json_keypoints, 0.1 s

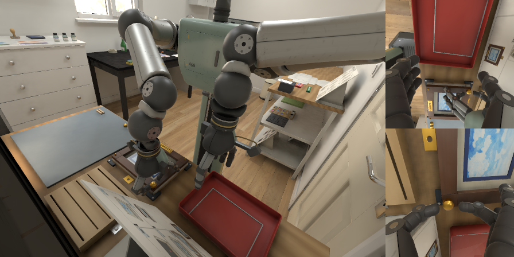R 527 132 41, -10 -1 -99, -99 -5 10, 30, tips 0 -26 128, 23 87 140, 0 22 130, -23 88 140. L 443 273 143, 1 -1 -100, 100 1 1, 105, tips 0 62 145, 23 -60 147, 0 -61 146, -23 -60 147. Base. Camera 763 404 498, -69 -46 -56, -60 79 11
{"right": {"points": [539.3, 134.0, 160.4, 552.0, 133.6, 38.5, 502.5, 131.2, 43.5], "thumb": [0.0, -25.7, 128.4], "index": [23.0, 87.4, 140.1], "middle": [0.0, 21.8, 130.5], "ring": [-23.0, 87.7, 139.9]}, "left": {"points": [441.6, 273.9, 263.0, 505.3, 273.7, 143.6, 380.3, 272.9, 142.4], "thumb": [0.0, 61.9, 145.3], "index": [23.0, -60.1, 147.1], "middle": [0.0, -60.8, 146.5], "ring": [-23.0, -60.0, 147.0]}, "base": [0.0, 0.0, 0.000]}

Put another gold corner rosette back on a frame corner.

{"right": {"points": [536.3, 128.4, 172.3, 550.1, 128.0, 50.3, 498.4, 125.5, 55.6], "thumb": [0.0, -26.0, 128.5], "index": [23.0, 100.2, 131.5], "middle": [0.0, 23.9, 130.4], "ring": [-23.0, 100.0, 131.3]}, "left": {"points": [441.6, 273.8, 263.1, 505.3, 273.6, 143.7, 380.2, 272.8, 142.4], "thumb": [0.0, 62.3, 145.2], "index": [23.0, -60.4, 147.0], "middle": [0.0, -60.7, 147.2], "ring": [-23.0, -60.4, 146.9]}, "base": [0.1, -0.1, 0.000]}
